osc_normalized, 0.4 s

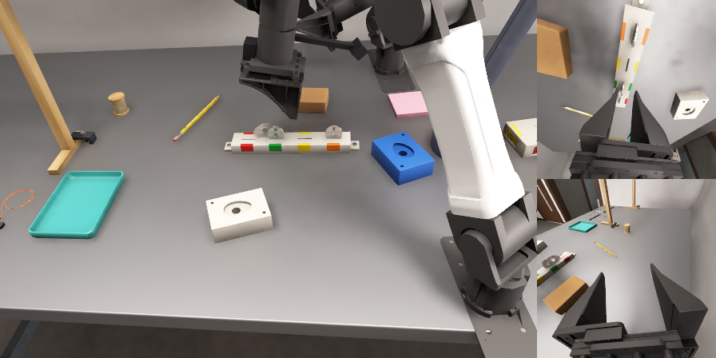R 278 -341 125, 91 32 -25, 36 -92 14, 75. L 284 -35 86, 18 -1 -98, 13 99 1, 26. Camera 296 631 513, 5 -75 -66, -100 1 -9

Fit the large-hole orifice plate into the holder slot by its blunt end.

[0.000, 0.000, 0.000, 0.000, 0.000, 0.000, -1.00, 0.058, 0.017, -0.044, -0.010, -0.290, -0.052, 0.31]
